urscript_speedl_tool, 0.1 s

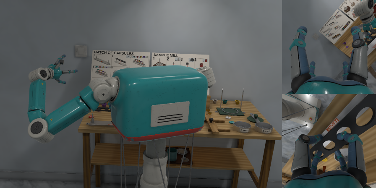R -113 736 1852, -1 100 -2, 5 2 100, 47, tips 0 -30 122, 34 0 123, 0 31 122, -34 0 123. L -401 460 1719, 37 7 92, 93 -2 -37, 126, tips 0 73 123, 73 0 123, 0 -73 123, -73 0 123. Base. Camera 844, 1 32 95, 100 -4 0

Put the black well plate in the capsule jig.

speedl(in_tool([0.079, -0.007, 0.036, 0.00, 0.03, -0.18]), a=5) # right
rq_move(189) # right
set_thumb([0.000, 0.000, 0.000]) # right
set_index([0.000, 0.000, 0.000]) # right
set_middle([0.000, 0.000, 0.000]) # right
set_ring([0.000, 0.000, 0.000]) # right
speedl(in_tool([0.000, 0.000, 0.000, 0.00, 0.00, 0.00]), a=5) # left
rq_move(0) # left
set_thumb([0.000, 0.000, 0.000]) # left
set_index([0.000, 0.000, 0.000]) # left
set_middle([0.000, 0.000, 0.000]) # left
set_ring([0.000, 0.000, 0.000]) # left
set_base([0.000, 0.000, 0.00])
